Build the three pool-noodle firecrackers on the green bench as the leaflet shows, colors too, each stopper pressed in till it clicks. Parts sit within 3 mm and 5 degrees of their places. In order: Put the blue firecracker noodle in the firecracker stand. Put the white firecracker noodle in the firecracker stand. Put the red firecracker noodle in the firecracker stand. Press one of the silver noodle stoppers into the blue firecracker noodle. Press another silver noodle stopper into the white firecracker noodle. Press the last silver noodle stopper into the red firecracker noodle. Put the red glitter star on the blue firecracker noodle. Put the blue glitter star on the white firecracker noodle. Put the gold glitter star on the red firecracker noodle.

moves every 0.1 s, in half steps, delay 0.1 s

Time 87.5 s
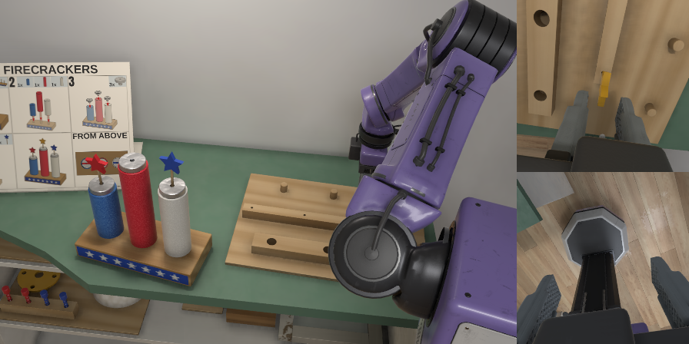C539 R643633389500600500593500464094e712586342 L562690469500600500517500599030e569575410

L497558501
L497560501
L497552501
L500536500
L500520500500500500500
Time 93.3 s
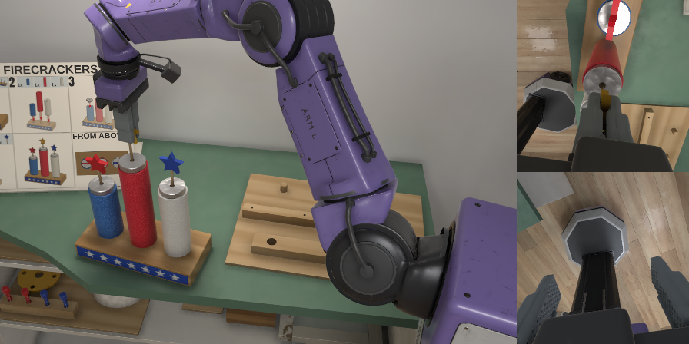C539 R643633389500600500593500464094e712586342 L446646453499600498530503595007e510568404

hold
hold
L500500500
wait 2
L500500500500500500522
hold
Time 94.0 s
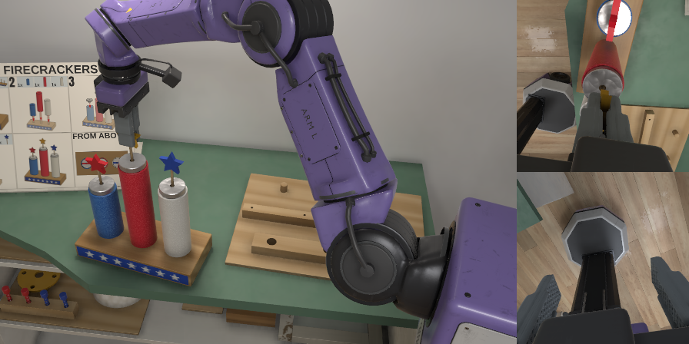C539 R643633389500600500593500464094e712586342 L446648453499600498530502595007e510568405

hold
hold
L500486500
L500462500
L505438498
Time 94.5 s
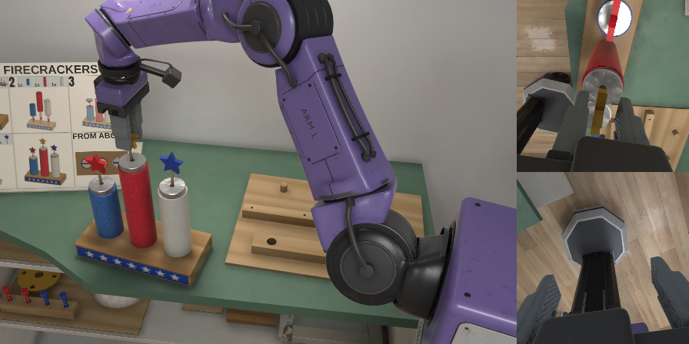C539 R643633389500600500593500464094e712586342 L446648453499600498530503595029e510568405

L514422496
L538426489500500500540
L573442484500500500540e575460485
L606464479500500500540e605456485
L632484478500500500524
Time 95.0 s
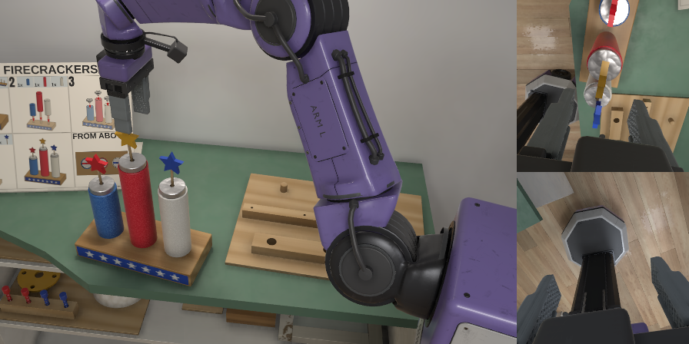C539 R643633389500600500593500464094e712586342 L451635452499600498530502595070e516562401

L643498477
L649508476
L644514476e619484468
L636516478e619496475
L615514482e601502479
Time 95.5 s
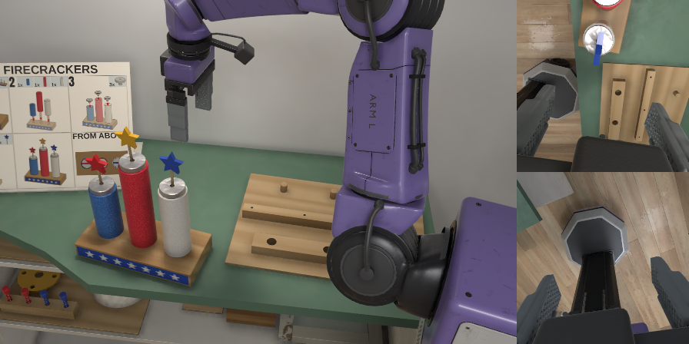C539 R643633389500600500593500464094e712586342 L476634448498600499530502595094e540555395

L592512487e574504479
L561510493
L532506495
hold
hold
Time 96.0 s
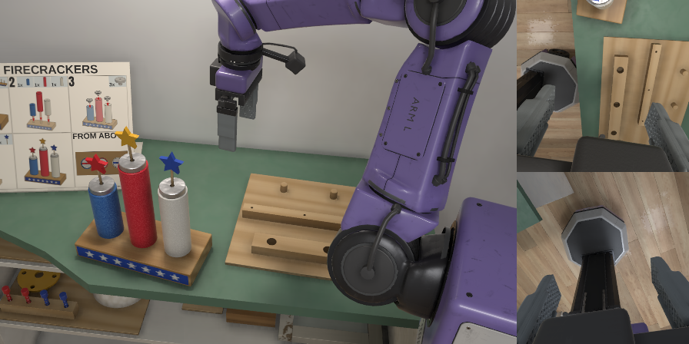C539 R644633389500600500593500464094e712586342 L496636445498600498530502595094e555555391

hold
hold
hold
hold
hold
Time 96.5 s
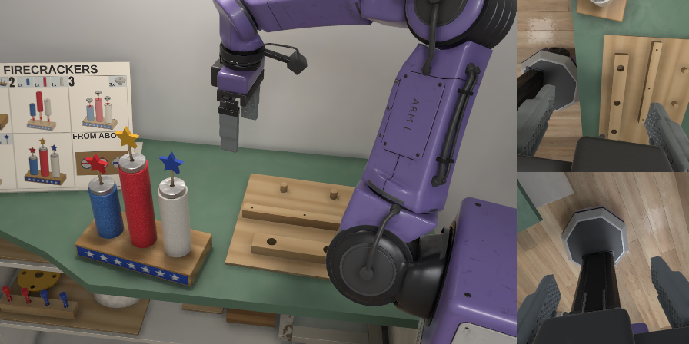C539 R643633389500600500593500464094e712586342 L496636445498600498530502595094e555555391

hold
hold
hold
hold
hold
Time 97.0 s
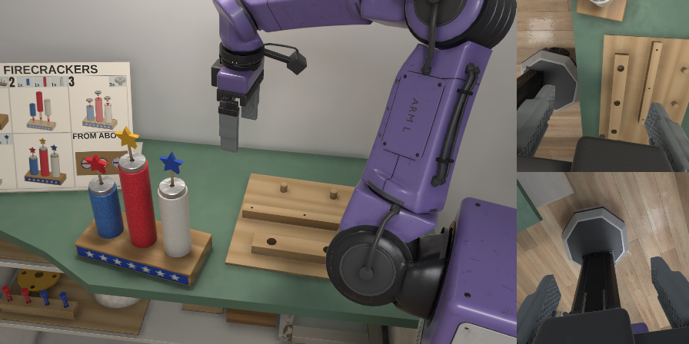C539 R643633389500600500593500464094e712586342 L496636445499600498530502595094e555555391

hold
hold
hold
hold
hold
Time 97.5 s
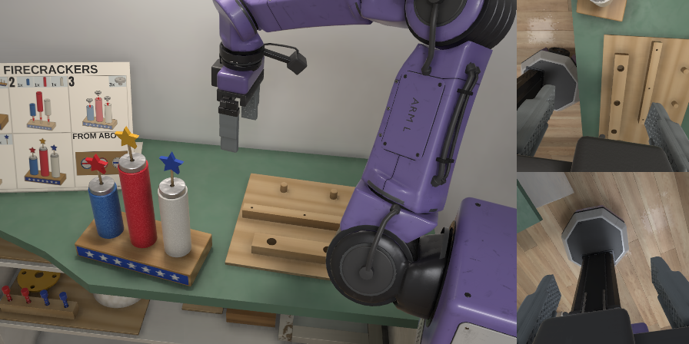C539 R643633389500600500593500464094e712586342 L496636445499600498530502595094e555555391

done
